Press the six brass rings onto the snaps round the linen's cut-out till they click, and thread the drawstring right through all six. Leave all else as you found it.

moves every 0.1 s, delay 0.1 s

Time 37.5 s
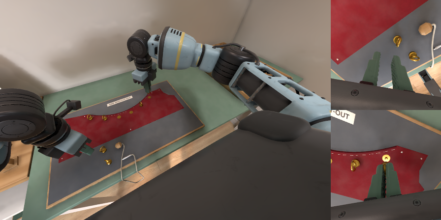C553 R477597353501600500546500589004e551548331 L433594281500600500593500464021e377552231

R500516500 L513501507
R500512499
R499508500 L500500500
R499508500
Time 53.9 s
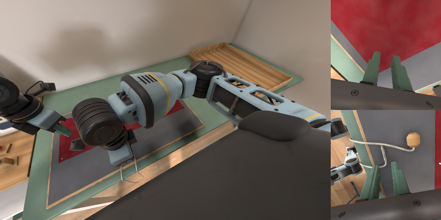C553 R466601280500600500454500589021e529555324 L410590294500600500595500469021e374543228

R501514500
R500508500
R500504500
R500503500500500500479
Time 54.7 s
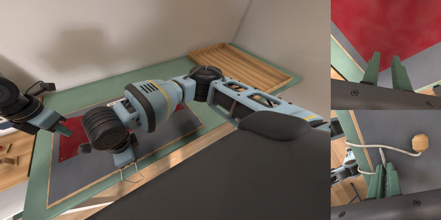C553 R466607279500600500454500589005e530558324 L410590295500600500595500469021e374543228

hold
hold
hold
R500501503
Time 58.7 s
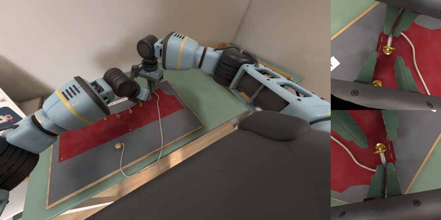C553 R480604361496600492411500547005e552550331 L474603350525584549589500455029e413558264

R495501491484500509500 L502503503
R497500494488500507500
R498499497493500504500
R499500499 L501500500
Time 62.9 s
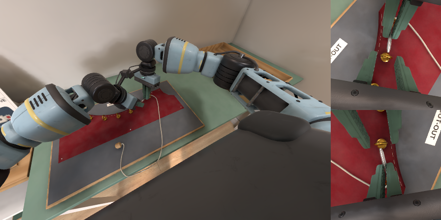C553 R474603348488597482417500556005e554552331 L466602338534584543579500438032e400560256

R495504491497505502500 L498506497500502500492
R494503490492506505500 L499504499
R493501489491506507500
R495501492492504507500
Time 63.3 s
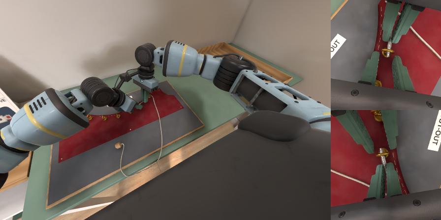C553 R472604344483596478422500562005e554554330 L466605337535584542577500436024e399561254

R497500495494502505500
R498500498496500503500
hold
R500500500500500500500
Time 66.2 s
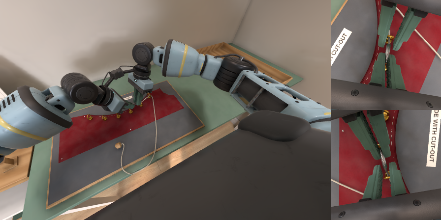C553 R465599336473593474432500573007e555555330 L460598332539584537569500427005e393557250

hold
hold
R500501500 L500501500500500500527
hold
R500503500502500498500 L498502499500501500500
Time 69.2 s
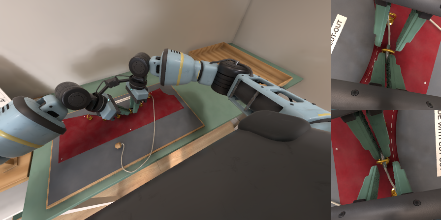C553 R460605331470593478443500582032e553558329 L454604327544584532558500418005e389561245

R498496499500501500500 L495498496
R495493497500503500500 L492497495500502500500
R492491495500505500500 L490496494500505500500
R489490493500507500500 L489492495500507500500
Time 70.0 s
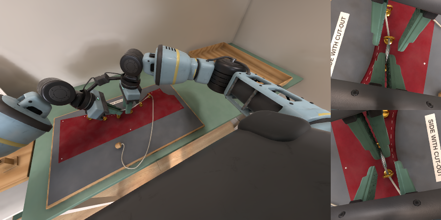C553 R453599327467593483454500589032e549556329 L448599324548584526547500412005e386559242

R499500500500501500500 L500498500500501500500
L500500500
hold
R500500500500500500468
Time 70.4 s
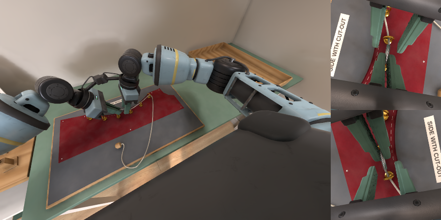C553 R453599327467593483455500589032e548555329 L447598324549584525545500411005e386558243

hold
hold
hold
hold
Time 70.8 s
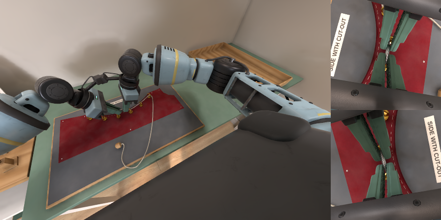C553 R453599327467593483455500589006e548555329 L447598324549584525545500411005e386558242

hold
L500500500499500500527
L500501500
R500501500500500499500 L500501500500500500500
R501503500502501496500 L497502498500502500500
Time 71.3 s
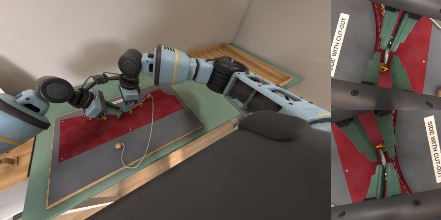C553 R453599327467593483455500589005e548555329 L447599324549584524545500411026e386558243

R501504500504501492500 L493503497500504500500
R500505499506502488500 L490505496500506500500
R500506499507502486500 L488507495500507500500
R500506499506502487500 L489509495500506500500
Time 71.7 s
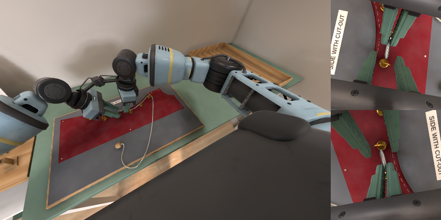C553 R453601327477597489457500590005e543553329 L445600323550584522540500409032e386559242

R500506499505502490500 L492509496500505500500
R497506497501503498500 L495508498
R492505495497504506500 L498506499500502500492
R489505494495506512500
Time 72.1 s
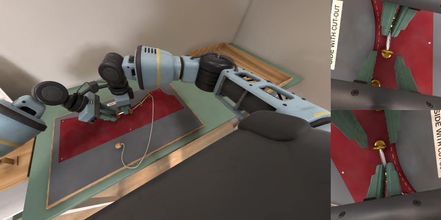C553 R452603326489599495460500592005e536551327 L441604321552584518534500406032e385560240

R489503494495507515500
R491502496495504514500e517512502
R494501498496501511500e513508502
R497500499498500506500
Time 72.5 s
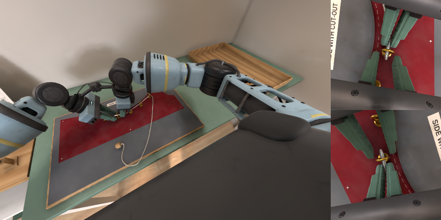C553 R448605324470595490468500595005e542557328 L441604321552584518533500405024e385561240

hold
hold
hold
L500501500500500500476
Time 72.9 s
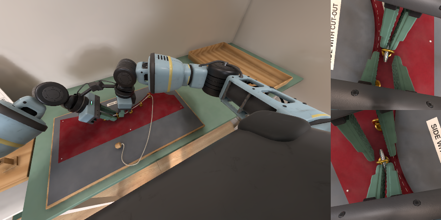C553 R447604323465593488468500595005e544558328 L441604321552584518533500405024e385561240

hold
hold
hold
R500500500500500500527 L500500500
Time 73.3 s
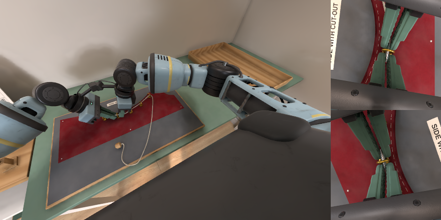C553 R447604323465593488467500595005e544558328 L441604321552584518533500406005e385561240

hold
L498499499
R499498500 L495498498
R498496499500501500500 L492498497
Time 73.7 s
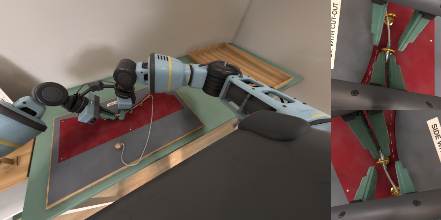C553 R447604323465593488467500595032e544558328 L440604321552584518533500405005e385561240

R494493498500503500500 L489497497500502500500
R491491497500505500500 L488496497500504500500
R487489497500507500500 L488492498500507500500
R485490496500508500500 L489489500500508500500
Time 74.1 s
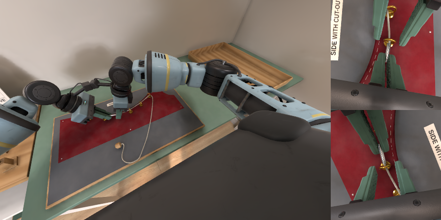C553 R444601322464593490473500596032e542557328 L436602320552584516529500404005e384560239

R487493496500507499500 L493489501500507501500
R492496498500504499500 L496492501500505500500e501491504
R497498499500502500500 L498496500500503500500e500494502
R499499500
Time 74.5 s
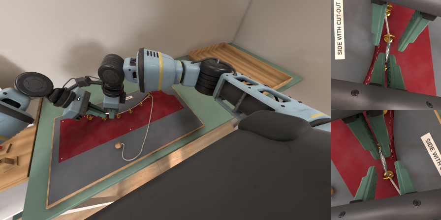C553 R440599321464593493481500598032e537555327 L433598320554584511519500402005e384557240

L500500500
hold
hold
hold
R500500500500500500468
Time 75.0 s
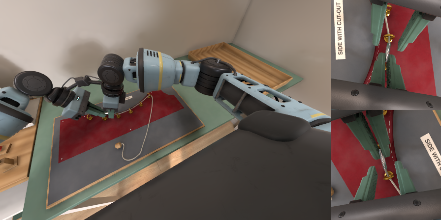C553 R439598321464593493481500598032e537555327 L433598320554584510519500402005e384557241

hold
hold
hold
R500500500
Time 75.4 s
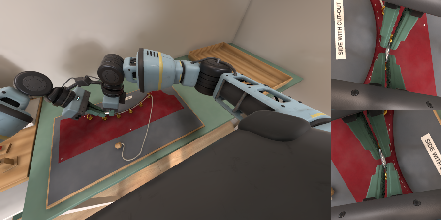C553 R439598321464593493481500598006e537555327 L433598320553584510519500402005e384557241

hold
L500501500500500500527
R500501500
R500502500500500498500 L498502500
R500504500501501495500 L495502499500502500500
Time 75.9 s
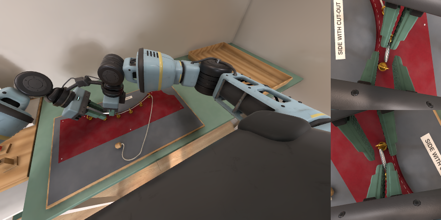C553 R439599321464593493481500598005e537555327 L433598320553584510519500402031e384557241

R500505499502502492500 L491504498500505500500
R500506499502502489500 L489506498500506500500
R500507499502501488500 L489508499500506500500
R499507499502502489500 L491509499500505500500
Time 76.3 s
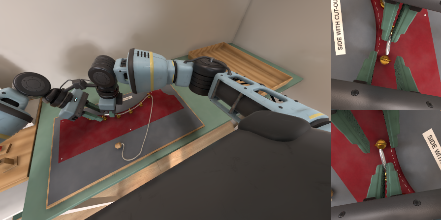C553 R439601321477597496484500599005e531553325 L429601319554584507512500401032e384557241

R497506498501502494500 L494509499500503500500
R492505498500503502500 L496507499500502500500
R489504498499505508500 L498504500500501500492
R488503497499506512500
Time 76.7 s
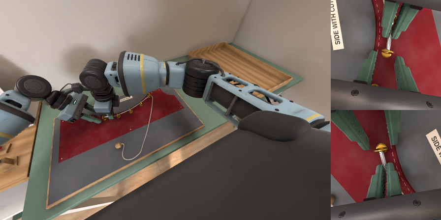C553 R437604320481598498488500599005e525552323 L426604319555584504508500400032e385559241

R489502498499504513500
R491501499499502511500
R495500500499501507500
R498500500500500503500e504499502
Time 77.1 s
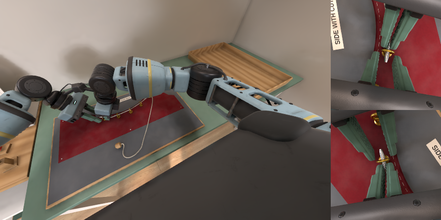C553 R433604319465594498493500600005e529557324 L426604319555584504508500400024e385559241

hold
R500499500
hold
L500500500500500500476
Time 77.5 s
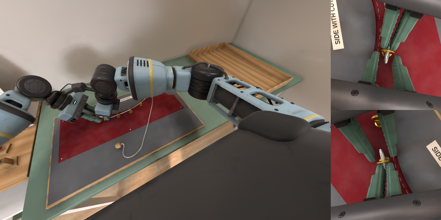C553 R432604319463593498493500600005e530556324 L426604319555584504508500400024e385559241

hold
hold
hold
hold
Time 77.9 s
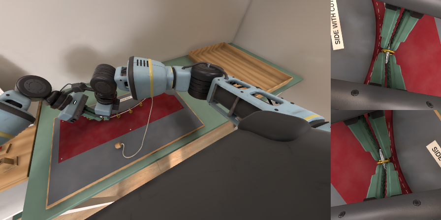C553 R432604319463593498493500600005e530556324 L426604319555584504508500400005e385559241

hold
R500500500500500500527
L499500500
L497500499
R499498500 L494499499
R496495500500502500500 L491498499500501500500
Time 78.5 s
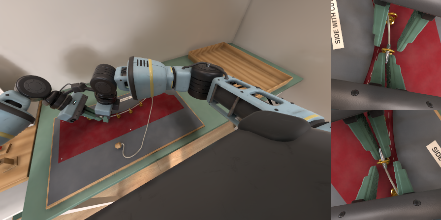C553 R432604319463593498493500600032e530556324 L426604319554584504508500400005e385559241

R492492500500504500500 L489496499500503500500
R489490499500505500500 L489493500500505500500
R486490499500506501500 L489490502500507500500
R486491500500507501500 L491489503500507501500
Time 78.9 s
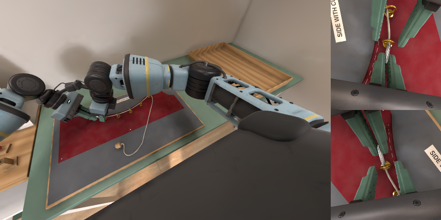C553 R429601319463593499498500600032e527555323 L421602319555584502503500400005e385558241

R489494500500505500500 L494491502500505501500
R493497500500503500500 L497494501500503500500
hold
L500499500
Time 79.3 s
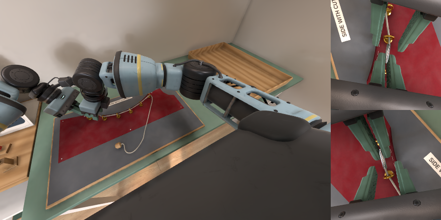C553 R425598319463593502505500600032e523553321 L418598320554584498496500400005e387555244

hold
hold
R500500500500500500468
hold
hold
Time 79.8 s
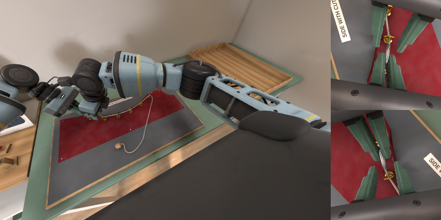C553 R425598319463593502506500600023e523553321 L418598320555584498495500400005e387555245

hold
hold
hold
L500501500500500500527
R500501501
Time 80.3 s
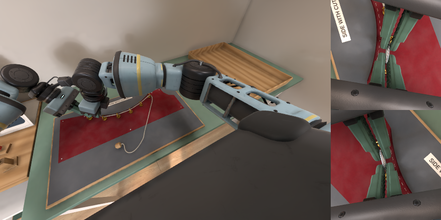C553 R425598319463593502505500600005e523553321 L418598320555584498495500400005e387555244

R500502500500500498500 L498502500500501500500
R499504499500501495500 L493502500500502500500
R498505499499501492500 L488503501500504500500
R496506499499501490500 L485505502500504500500
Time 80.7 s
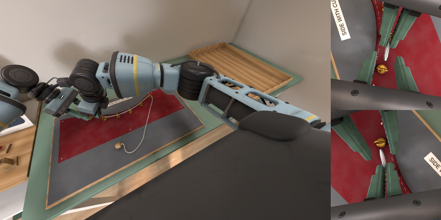C553 R424600319467594502506500600005e521553320 L416599320555584496493500400032e387555245

R496507500500502490500 L485508502500504500500
R496508499500502491500 L487509501500504501500
R494507500 L490508501500503501500
R491505500500502501500 L495506501
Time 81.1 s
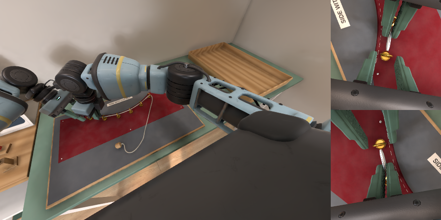C553 R423603319481598502509500600005e512551315 L411602320554584493487500401032e390555248

R488503500501504507500 L498505500500501500492
R487502501501504511500
R489501501501503511500
R492500501501502509500
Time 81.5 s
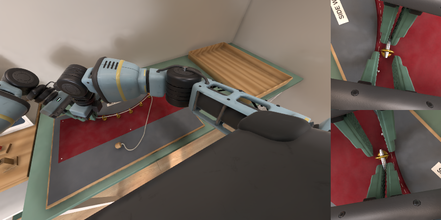C553 R418604319470595504513500599005e511553314 L410604320554584492486500401024e391555249

R495500500501501506500
R498500500
hold
hold
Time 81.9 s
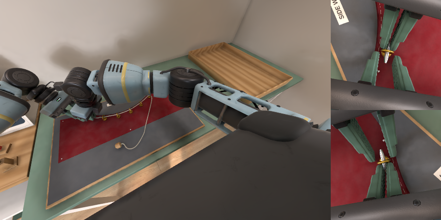C553 R416604319464593505515500599005e513555315 L410604320554584492486500401024e391555249

L500500500500500500476
hold
hold
L500500500
R500500501500500500527
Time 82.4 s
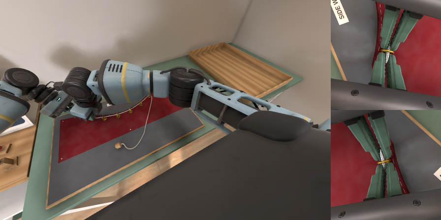C553 R416604319464593505515500599005e513555315 L410604320554584492486500401005e391555249

L499500500
R501498500 L498500500
R505487499e507490506 L495499501
R512474500 L491498502
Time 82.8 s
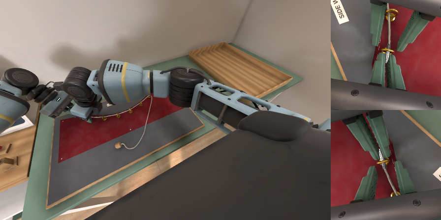C553 R416604319464593505514500599032e514555315 L409604320554584492486500401005e391555249

R525470503500499500500 L484497502500498501500
R538474506500498499540 L478497501500496502500
R550481510500495497540 L471497497500490504500e488492491
R557486512500491496540 L467498492500485507500
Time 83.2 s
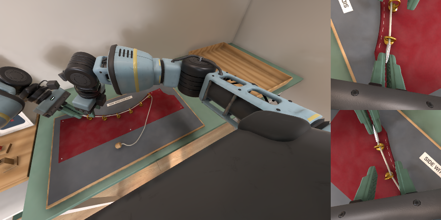C553 R426593321464593505513500599038e523549322 L402603321553584494489500401005e392553250

R561488513500490495540 L465499488500481508500
R563489513500490494540e552492515 L467501486500481507500
R563489513500489494529e551492511 L471505488499486506500
R560490513499489495500e550493507 L478509491499491504500
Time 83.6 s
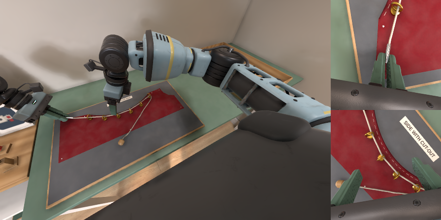C553 R452587326469595501500498600095e545547330 L388603317544590506514500401005e382552239

R557491512499491495500 L488508495
R554491512500491495500
R547491510500492496500 L499500500
R539493508500494496500
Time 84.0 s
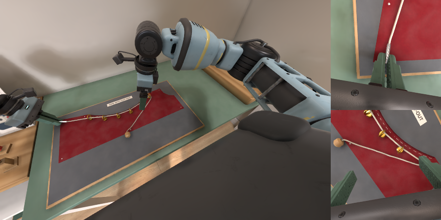C553 R477583331476597498486499599110e566545332 L382606314540591509522500403005e379553235

R524496505500496497500
R508499502
hold
hold
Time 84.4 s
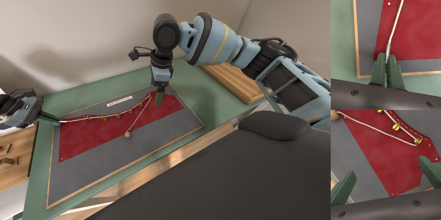C553 R487581334480598496479500598110e574544331 L382605314540591509522500402005e379553235

hold
hold
L501500500500499500525
L501499500500499500540
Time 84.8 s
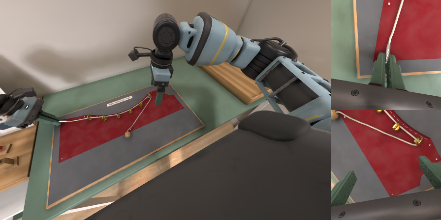C553 R487581334480598496480500598110e574544331 L382605314540591509522500403008e380553235

L500497500500500500535
L500491499500500501540
L502475495500500503540
L504459489499500506540
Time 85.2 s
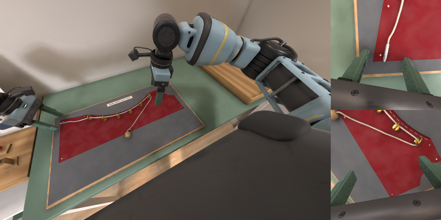C553 R487581334480598496480500598110e574544331 L382602314539592509523500403065e379552235

L508456478498500510537
L511464472497500511500e486480475
L508479480498500507500e491486484
L503493492
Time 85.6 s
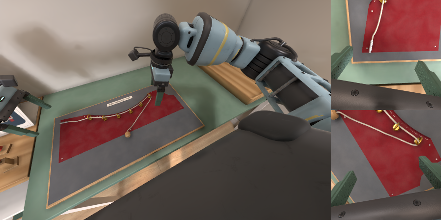C553 R487581334480598496480500598110e574544331 L386585305526596507523501403109e373544226

L501501499
hold
hold
hold
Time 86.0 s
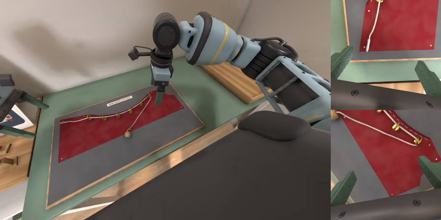C553 R488580334480598496480500598110e574544331 L386585304525597506523500403109e373542225

hold
hold
hold
hold
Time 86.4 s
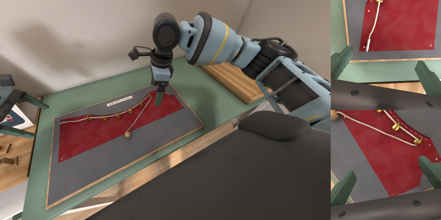C553 R487580334480598496480500598110e574544331 L386585304525597506523500403109e373542225

hold
hold
hold
hold
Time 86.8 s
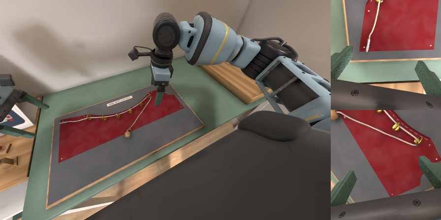C553 R487580334480598496480500598110e574544331 L386585304525597506523500403109e373542225

done
